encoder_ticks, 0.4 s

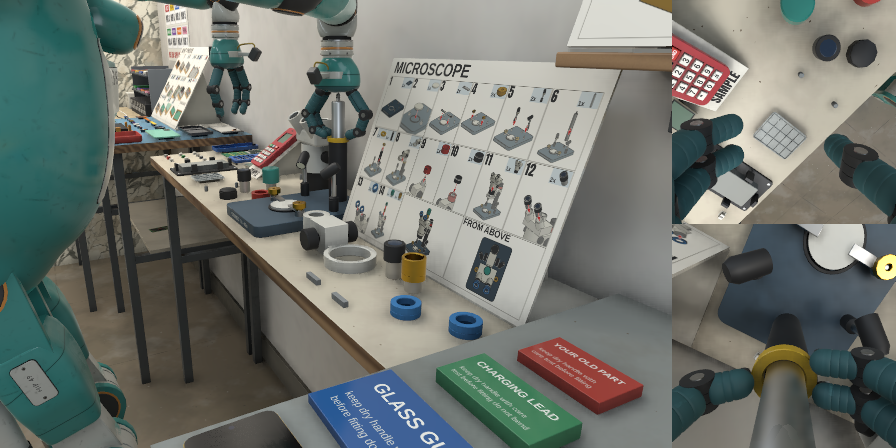R joints 87 21 -69 60 -99 90 116, 534 -12 140, -1 -3 -100, -50 87 -2, 33, tips 0 -27 130, 12 23 130, -12 24 131. L joints 77 76 -72 109 -88 81 -94, 428 292 174, -1 0 -100, -80 -60 1, 54, tips 0 36 146, 12 -35 146, -12 -35 147. Torso joints 487. Base. Camera 34 -898 305, 46 83 -31, 87 -49 0
3037,2287,1258,2734,919,3068,3363,33,0,-27,130,12,23,130,-12,24,131,2924,2911,1226,3283,1049,2969,979,54,0,36,146,12,-35,146,-12,-35,147,487,0,0,2048

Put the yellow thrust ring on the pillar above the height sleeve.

3037,2288,1258,2735,919,3069,3364,44,0,-33,130,12,30,130,-12,31,131,2924,2911,1226,3283,1049,2969,979,54,0,36,145,12,-35,146,-12,-35,147,487,0,0,2048
